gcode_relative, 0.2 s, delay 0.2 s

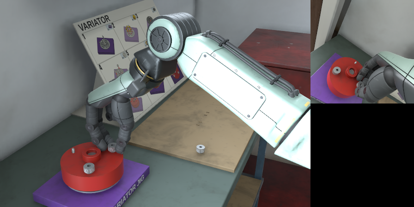R 612 -53 892, 0 0 -100, 100 -3 0, 14, tips 19 40 149, 31 74 150, 9 73 151, -13 48 79. Camera 238 451 1278, 44 -79 -43, -88 -48 0

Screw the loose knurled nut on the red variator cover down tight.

G91 G1 X0.2 Y1.0 Z0.0 A-0.3 B-0.2 C-14.2 S0.0
M100 (thumb) 0.3 1.1 -0.6
M100 (index) 0.0 -1.0 -0.4
M100 (middle) -0.3 -1.1 -0.5
M100 (ring) 0.0 0.0 -2.1
